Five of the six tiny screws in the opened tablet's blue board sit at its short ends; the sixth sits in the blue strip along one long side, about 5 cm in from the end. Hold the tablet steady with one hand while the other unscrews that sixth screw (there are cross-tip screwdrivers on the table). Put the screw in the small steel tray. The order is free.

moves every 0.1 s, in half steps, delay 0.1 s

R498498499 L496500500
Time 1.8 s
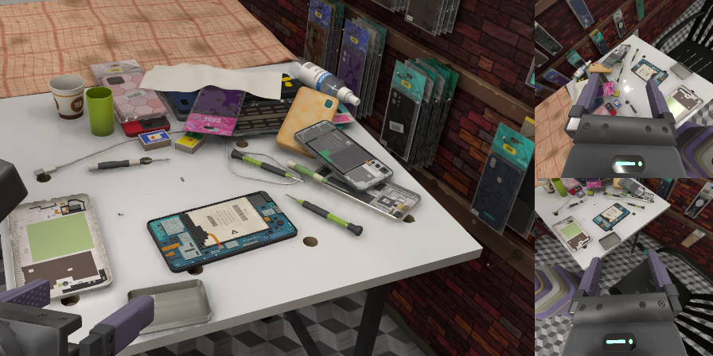C536 R476580321532542585595483473068e416594280 L442560433594532488476537410068e350570454

hold
Le509512500
L497498501e516522499
R498502510500500500460 L505502498500500500460e522516501
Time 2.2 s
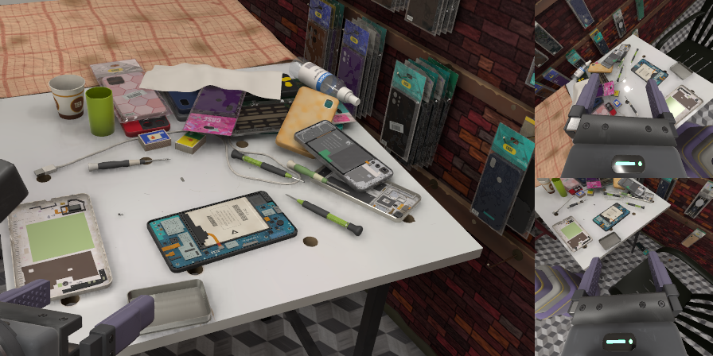C536 R476580321532542585595483473068e416594280 L442560433594532488476537410068e351571454

R499508526499502502460 L518510491497500501460e522498506
R502516547497504505460 L534522485496500505460e537496511
R505524571495506506460 L550534477494502508460e567520507
R506528587494508508500 L567542469491502509460e593544495
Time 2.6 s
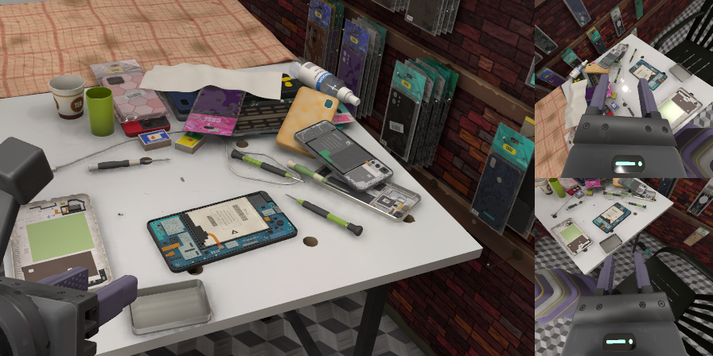C536 R477583329532544584595486471024e417595281 L448563431593534488475535410035e357573455

R507532598495510511500 L579548464490502511472
R507536604495510511500 L582552461490502513500
R506536606493510510500e551508537 L583552459490502511500
R505534608493510510500e557518557 L583552459490502511500
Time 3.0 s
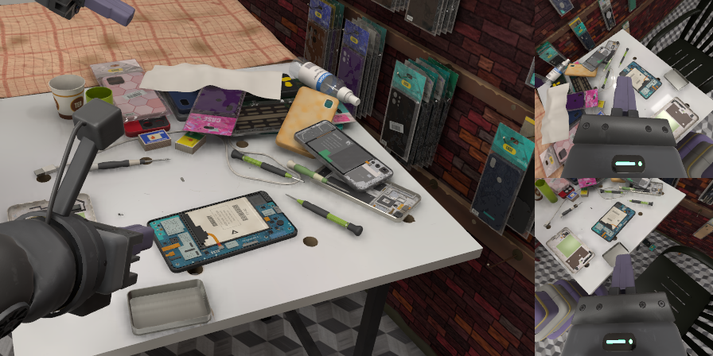C536 R480591351534551579593492465000e423595284 L466574423589541483471526408000e378583452

R507534609495508511500e555524576 L583552459490502513500
R506534606496508509500 L582552461489502510500
R505534604494510508500 L583552459489500510500
R503528589494508508500 L582552461490500511500
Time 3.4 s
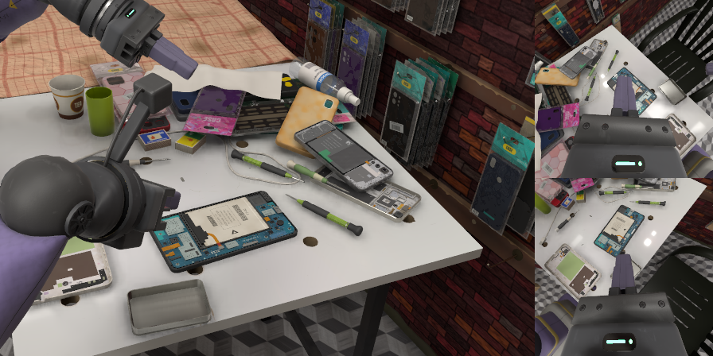C536 R482599374535557574591497459000e434600299 L485586414585548478468516407000e395588442

R501518564497506507500 L582550461490502511500
R499510539498504504500 L580550460489502510500
R499504517 L577548463489500510500
L568542468491500509500
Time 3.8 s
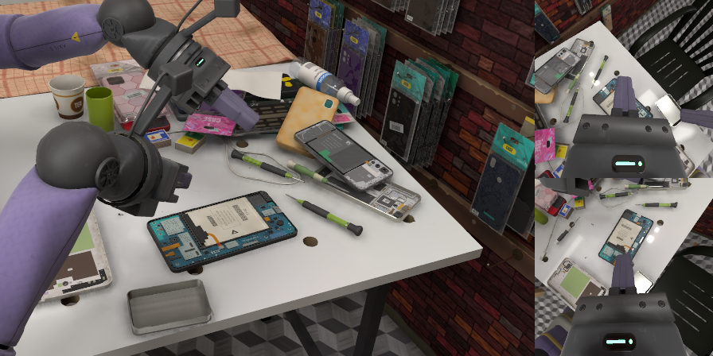C536 R483603387536560571589500455000e438602312 L504598405580553473465505406000e410587429

L547530475495500506500
L525518485496500505500
L507508494
hold
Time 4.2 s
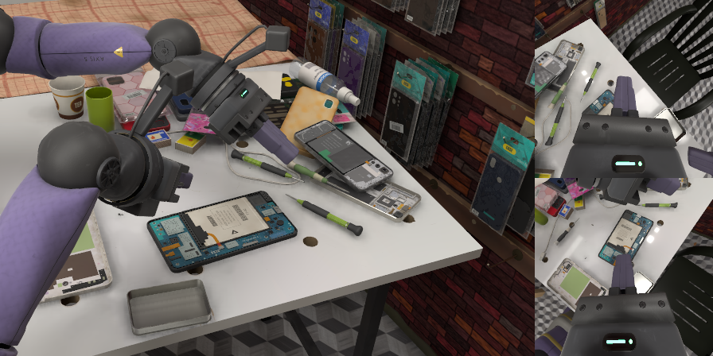C536 R483603387536560572589500455000e438602313 L514604401577556471465500406000e420580417

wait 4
R496498500
hold
R496498500
hold
hold
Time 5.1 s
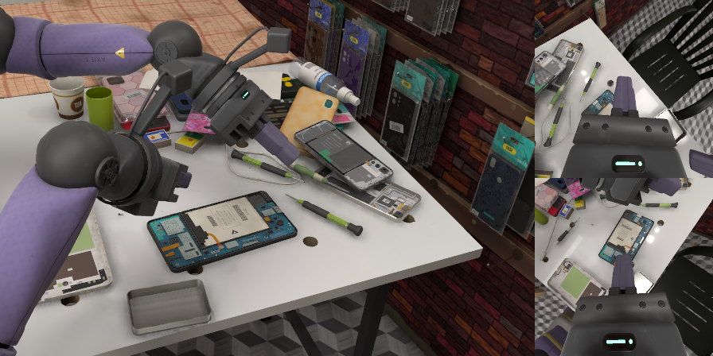C536 R483603387536560572589500455000e438602313 L514604401578556471465500406000e421579417

R497500501 L494498499
R497508501e506504501 L494506499e504502500
R497524501e511516496 L494522499e504518506
R497538501e512528492 L493540501e505532509
R497548501499500502500e510534492 L495550502e506538507
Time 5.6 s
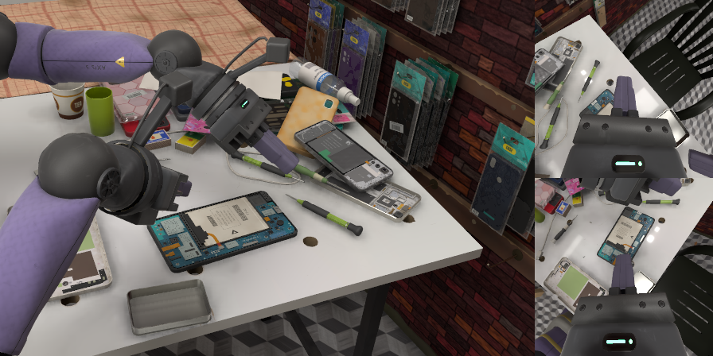C536 R483608387536560571589500455000e439604312 L514608401578556471465500406000e421582418

R497546501e510536493 L496544500e506540505
R497542501e508538497 L494538499e506540507
R496536500e510536498 L492534498e505538509
R496536500e510536498 L494534499e506538507
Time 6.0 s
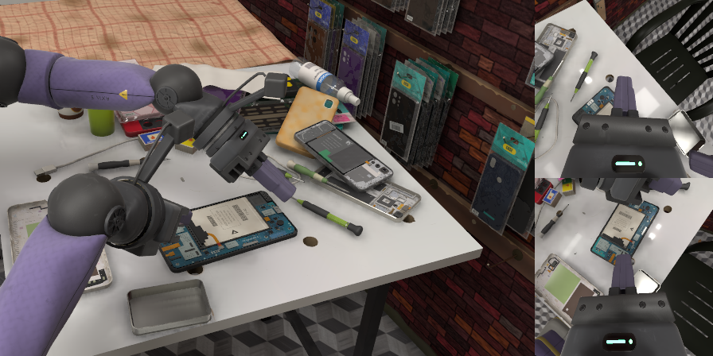C536 R483618387535561571589501455000e440612310 L514618401578556471465500406000e421591420

R497536501e510536498 L494536499e506540507
R497532501501500498500e512536499 L494530499e505538509
R498520499e515532500 L494518499e506532511
R497504501e512514503 L494502499
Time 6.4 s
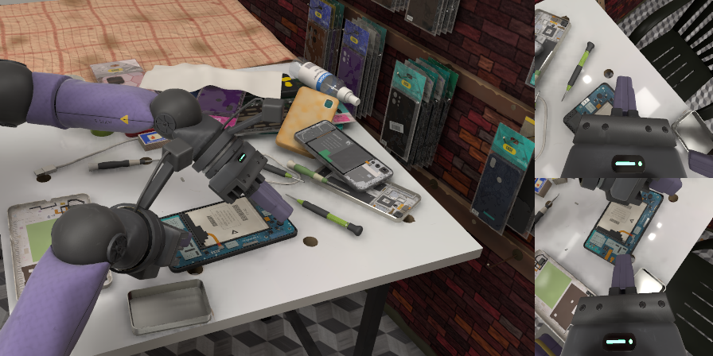C536 R483626387536560571589500455000e442620308 L514626401578556471465500406000e421600423

hold
hold
R496500498
L496500500
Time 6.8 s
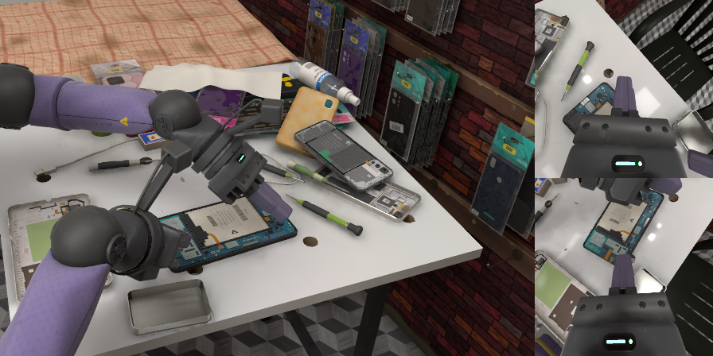C536 R483626387536560571589500455000e443622308 L514626401578556471465500406000e421602425

R499502502 L496502500
R501506507 L496506498
R506512516 L496514494
R511520525 L497524492
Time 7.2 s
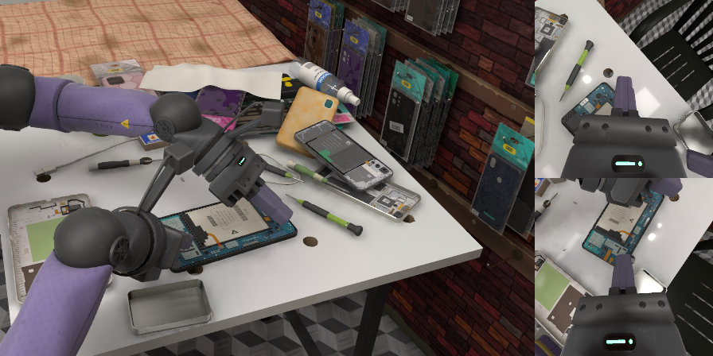C536 R484627388536560571589500455000e443622309 L514627400578556471465500406000e422602424

R513526528 L498528490
R512528526 L497530492
R507526519 L495526496
R503516508 L495520497
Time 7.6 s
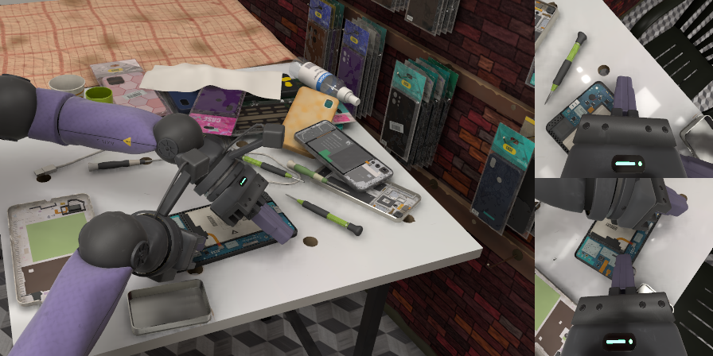C536 R487633394536560571589500455000e443623314 L515634399578556471465500406000e422604421

R497508501 L494516499
R496504500 L494512499
L494506499
hold
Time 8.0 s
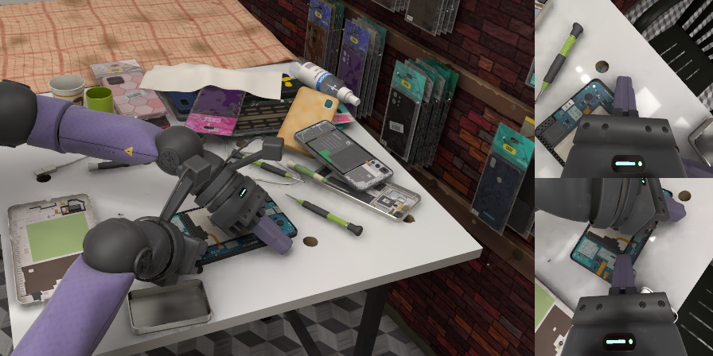C536 R487635394536560571589500455000e443624315 L515638399578556471465500406000e422605420

L494500499
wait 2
R497500501
R497506501
R498514499
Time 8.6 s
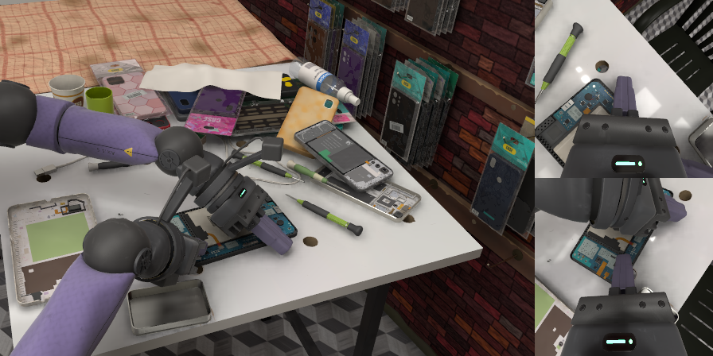C536 R487635394536560571589500455000e443624315 L515638399578556471465500406000e422605419

R498516499
R498518499
hold
R498516499
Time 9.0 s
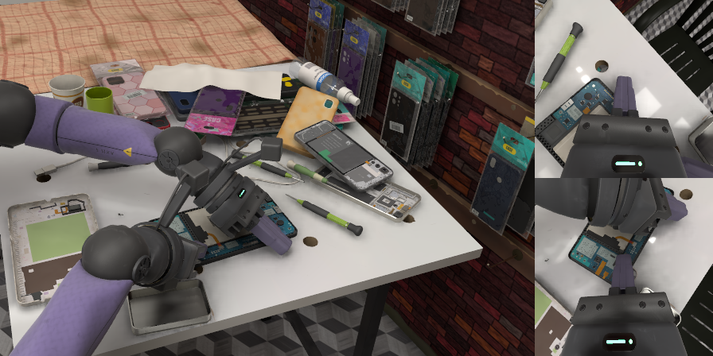C536 R487636394536558572589500455000e442625314 L515638399578556471465500406000e422605419

R500512500
hold
R497512501
hold
hold
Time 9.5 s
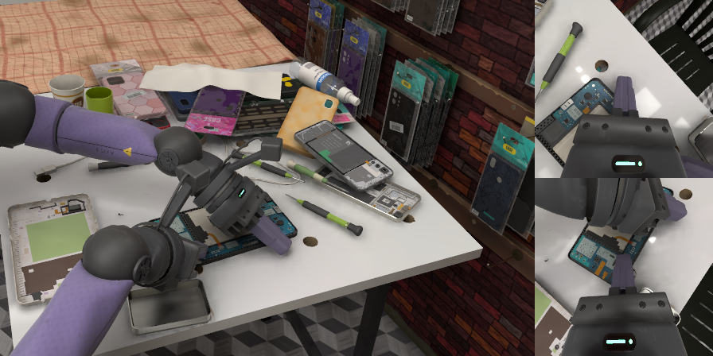C536 R487636394536559572589500455000e442625314 L515638399578556471465500406000e422605419

hold
R497510501
R497508501 Le504490506
hold
Le504486506
hold
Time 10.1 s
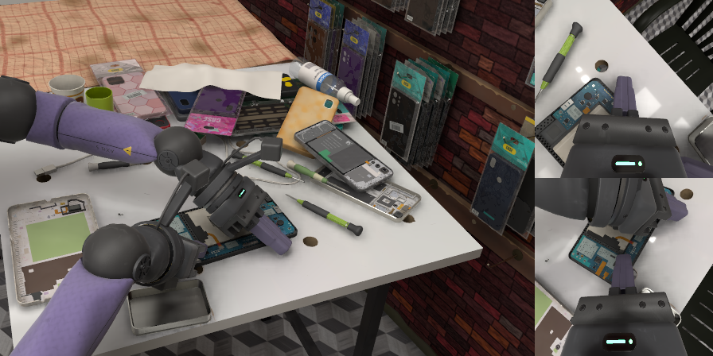C536 R487636394536559572589500455000e442625315 L515638399578556471465500406000e423604420

R498508499
hold
hold
hold
Le504490500
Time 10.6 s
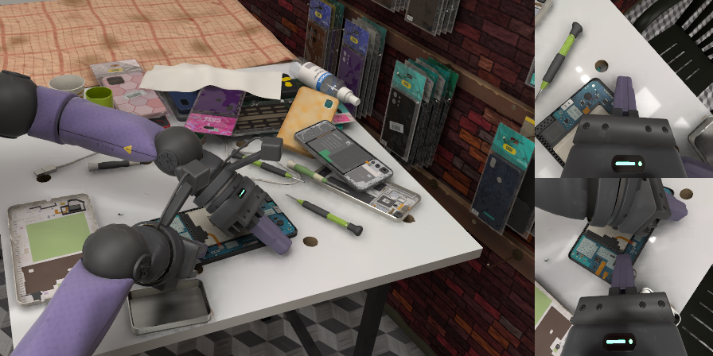C536 R487636394536559572589500455000e442625315 L515638399578556471465500406000e423603421

Le506478505
Le508472506
Le509470504
Le511470501
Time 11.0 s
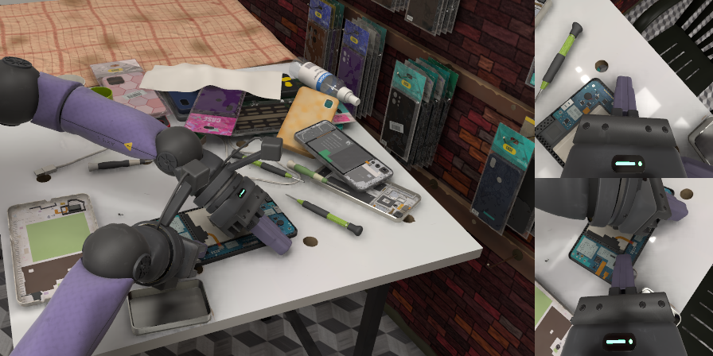C536 R487636394536559572589500455000e442625315 L515638399578556471465500406000e424599422

R498510499 Le510472498
Le510474493
Le508478493
Le506482492
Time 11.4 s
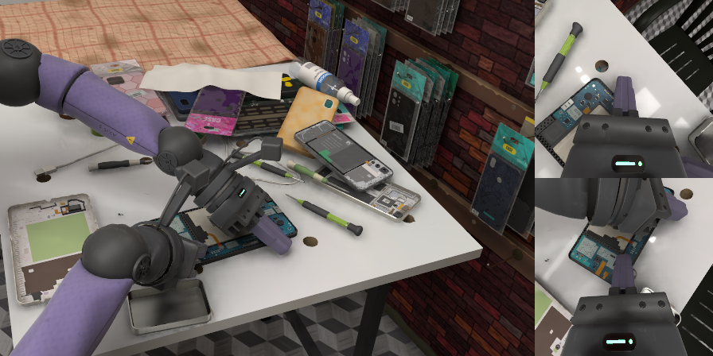C536 R487636394536559572589500455000e442625315 L515638399578556471465500406000e426592423

hold
Le504490491
hold
Le504492491
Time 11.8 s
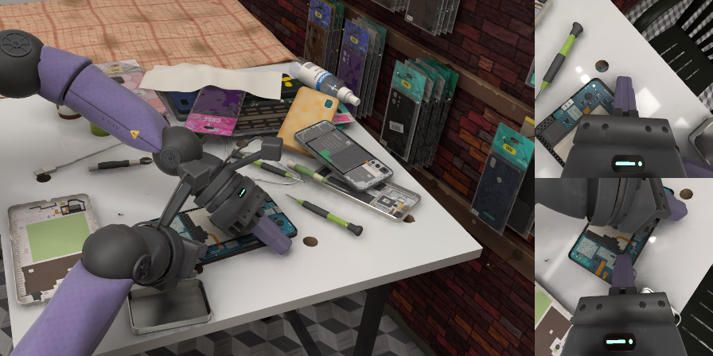C536 R487636394536559572589500455000e442625315 L515638399578556471465500406000e427589421

hold
R498508499 Le503496493
hold
hold
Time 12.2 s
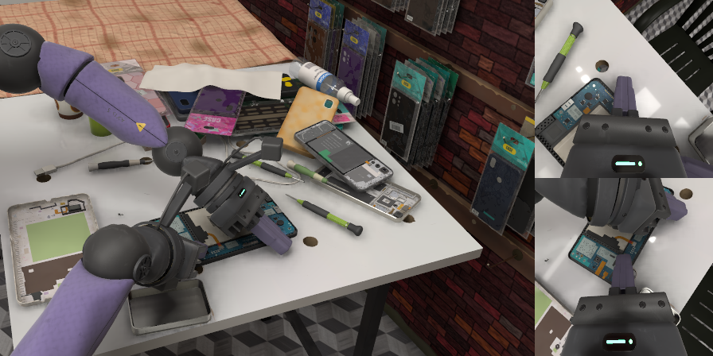C536 R487636394536559572589500455000e442625314 L515638399578556471465500406000e428586420

Le502498490
hold
L492500503
R497510501 L489500510500498500500
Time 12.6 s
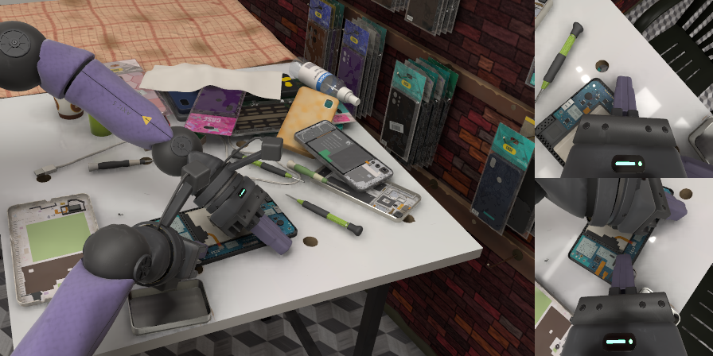C536 R487636394536559572589500455000e442625314 L515638399578556471465500406000e428585420

L483500523500494500500
L477500536500488500500
L472500542502484501500
L470500541501482503500e487484529
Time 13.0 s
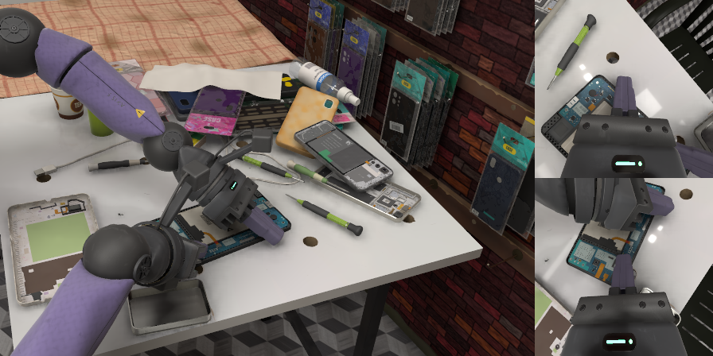C536 R487636394536559572589500455000e442625315 L512638404580555476471500404000e427583424

L469500539499480502500e484488530
L466500535500480500500
L462500531500480500500
L459500527500480500500
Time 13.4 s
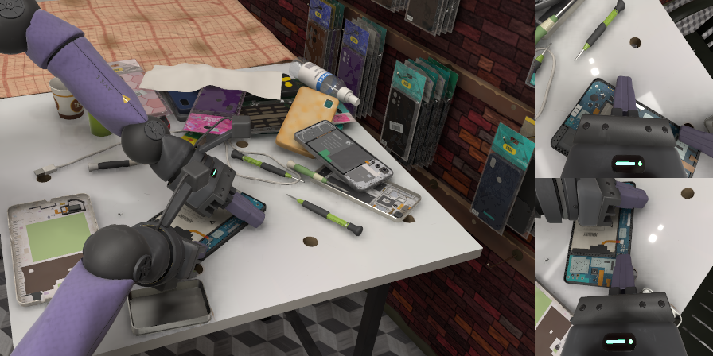C536 R487636395536559572590500455000e442625314 L505638413582556488486500401000e423579432

L457500522500480500500e480500528
L454502518499480502500e478504529
R500510500 L454502514499480502500e479510526
L454502509500480500500e477514525
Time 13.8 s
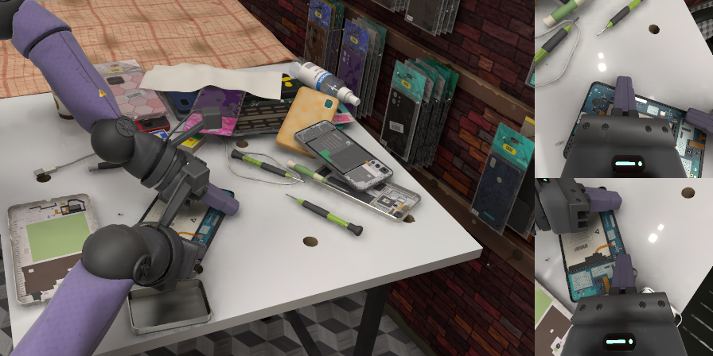C536 R487636394536559572590500456000e442625314 L496637418583556501501500400000e418577439

L455502506499482502500e478516523
L460504501499484502500
L471504500500488500500
L483504499497494501500
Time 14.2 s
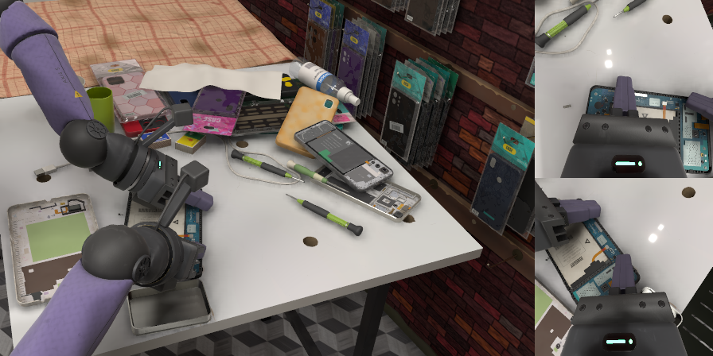C536 R487637394536559572590500456000e442625314 L487637419582555512514501401000e413580444

L492504498
hold
hold
R503500499 L501498498
R501490498 L503490499
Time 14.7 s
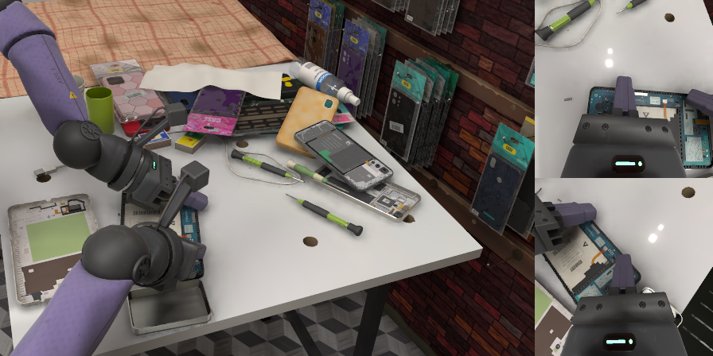C536 R487637394536559572590500456000e442625314 L486637419582556513516500401000e413580444

R498472499 L501472503
R496458498 L492456507500498500530
R496462498 L468454521500494504500
R497474501 L443464537498492508500
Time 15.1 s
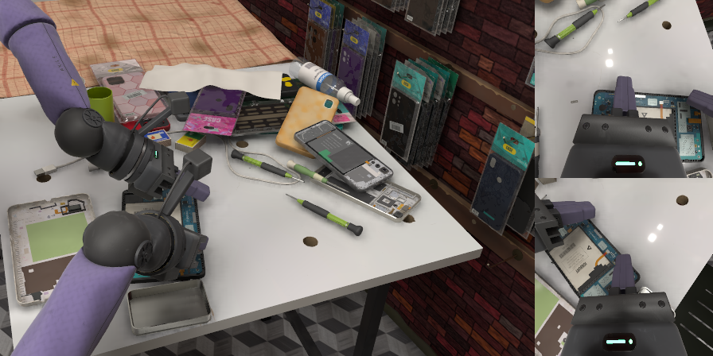C536 R487632394536560571589500455000e444623315 L486632420582556514517500401000e411576445

R497486501 L421480552498490510500e431490545
L405494562496486514500e414510548
L400500564496486514500e403512543
L402502558496488514500e402516532
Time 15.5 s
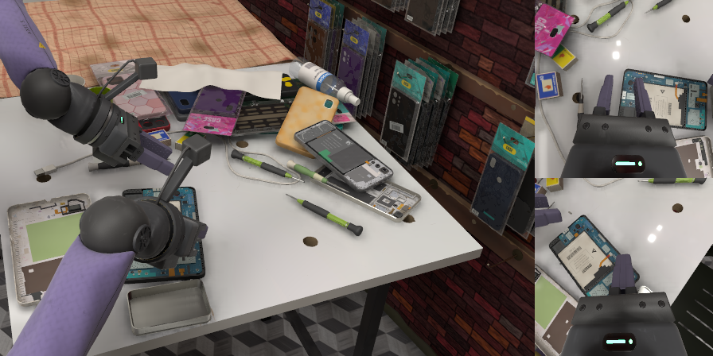C536 R487628395536560571589500455000e445622315 L470627431576563519524500403030e396572455

L412508543497490512500e411522521
L426514527498492508500
L449514510500494504500
L470512499
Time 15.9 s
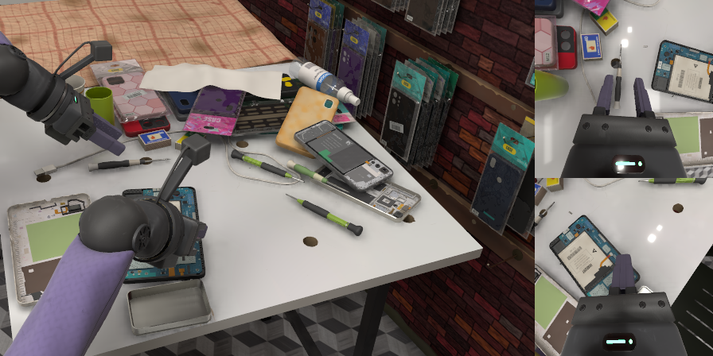C536 R487628395536560571589500455000e445622315 L451628441569569522532499405030e376576460

hold
L496502498
hold
hold
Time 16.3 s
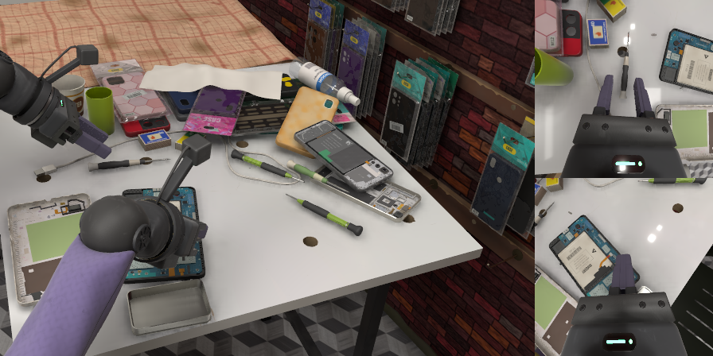C536 R487628395536560571589500455000e445622316 L448630441568569523533500406030e373578460

hold
hold
hold
R500498496 L497498497
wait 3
L501504498
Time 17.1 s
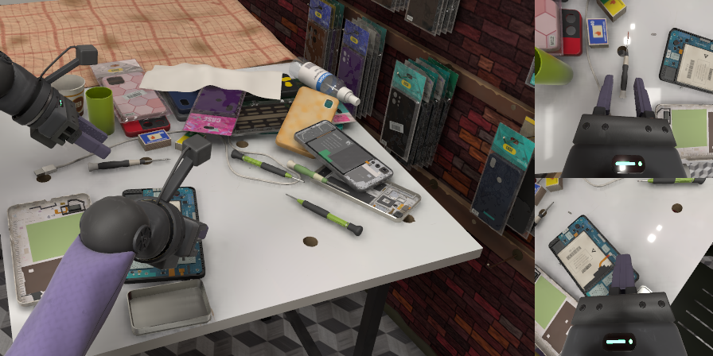C536 R487628394536560571589500455000e445622315 L448630441568569523533500406030e373578460

L503510497
L506518496
L508524497
L506524496500502500500
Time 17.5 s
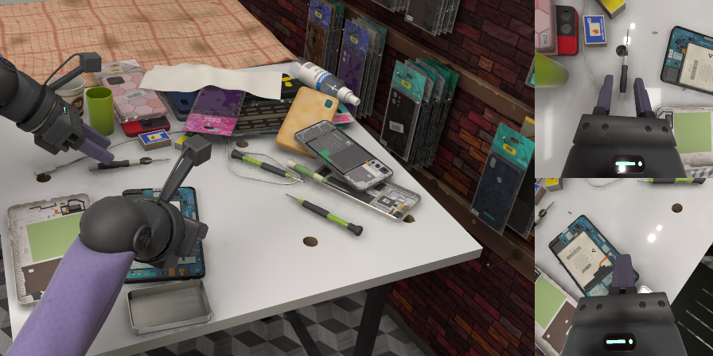C536 R487628394536560571589500455000e445622315 L449633440568569523533500406030e375578460

L502520496
L499514497
L498506499
L498502499
